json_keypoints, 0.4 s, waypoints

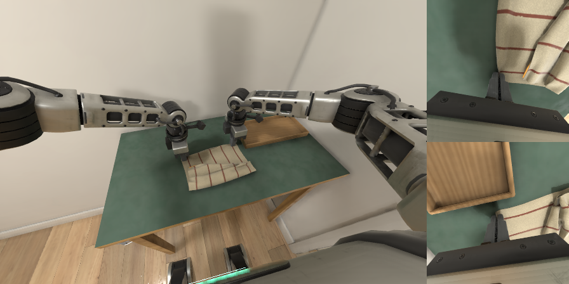R 499 -183 13, 0 0 -100, -100 -6 0, 2. L 466 30 13, 0 0 -100, -100 -6 0, 2. Base. Head -12 48. Camera 116 -16 473, 65 -14 -74, -21 -98 0
{"right": {"points": [498.7, -182.4, 133.4, 510.2, -182.0, 13.4, 488.2, -183.4, 13.4]}, "left": {"points": [465.8, 29.1, 133.4, 454.5, 28.9, 13.4, 476.7, 30.2, 13.4]}, "base": [0.0, 0.0, 0.000], "head": [-0.209, 0.839]}

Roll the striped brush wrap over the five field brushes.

{"right": {"points": [538.7, -182.6, 144.9, 549.2, -182.2, 24.9, 529.2, -183.5, 24.8]}, "left": {"points": [510.4, 30.3, 144.5, 500.1, 30.3, 24.6, 520.5, 31.5, 24.5]}}
